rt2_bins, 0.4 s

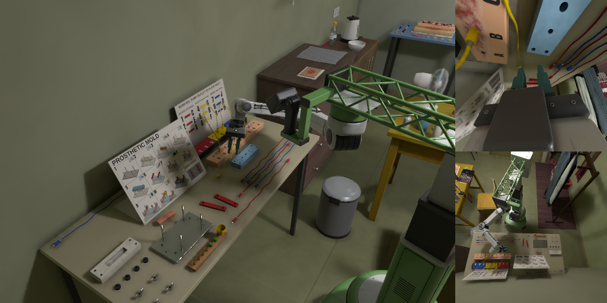R 809 155 89, -27 42 -87, -76 -65 -8, 26. Base. Camera -275 1103 1086, 63 -53 -57, -65 -76 -1

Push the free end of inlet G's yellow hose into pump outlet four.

0 128 169 107 165 173 90 183 128 128 128
